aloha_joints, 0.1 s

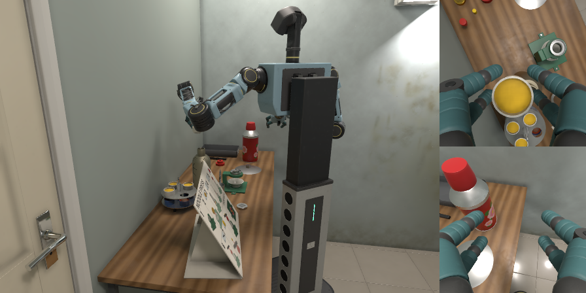R joints -14 15 -36 134 -44 -85 147, 413 -179 301, 74 -34 -58, -42 -91 0, 67, tips 19 -42 131, 19 42 131, -19 42 131, -19 -42 131. L joints -27 55 36 125 84 -93 44, 360 354 353, 20 -37 -91, -88 -48 0, 28, tips 19 24 129, 19 -20 129, -19 -32 131, -19 32 131. Torso joints 872. Base. Camera -1090 916 684, 87 -41 -28, -43 -90 -1
[-0.475, 0.959, 0.625, 2.188, 1.472, -1.618, 0.773, 0.25, 0.019, 0.024, 0.129, 0.019, -0.020, 0.129, -0.019, -0.032, 0.131, -0.019, 0.032, 0.131, -0.249, 0.270, -0.637, 2.338, -0.774, -1.483, 2.565, 0.60, 0.019, -0.042, 0.131, 0.019, 0.042, 0.131, -0.019, 0.042, 0.131, -0.019, -0.042, 0.131, 0.872, 0.000, 0.000, 0.000]

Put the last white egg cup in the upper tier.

[-0.563, 0.891, 0.681, 2.223, 1.492, -1.677, 0.563, 0.25, 0.019, 0.024, 0.129, 0.019, -0.019, 0.128, -0.019, -0.020, 0.128, -0.019, 0.020, 0.128, -0.249, 0.270, -0.637, 2.339, -0.774, -1.483, 2.566, 0.61, 0.019, -0.042, 0.131, 0.019, 0.042, 0.131, -0.019, 0.042, 0.131, -0.019, -0.043, 0.131, 0.872, 0.000, 0.000, 0.000]
